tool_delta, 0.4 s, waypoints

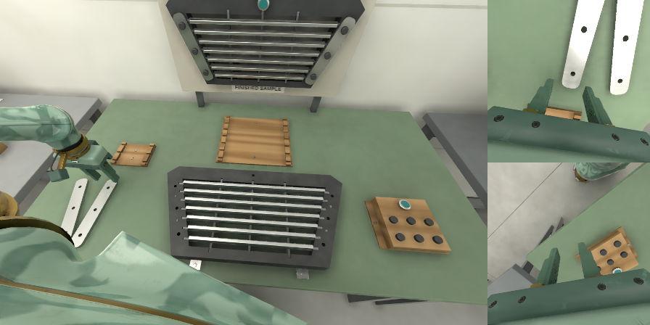R 469 392 32, 0 100 0, -87 0 48, 32. L -411 497 325, 3 100 0, -99 2 12, 50. Base. Head 23 53. Camera 544, 0 80 61, 100 0 0

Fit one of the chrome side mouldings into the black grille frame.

R500500500 L498504533497500499500 B500500500 E500500
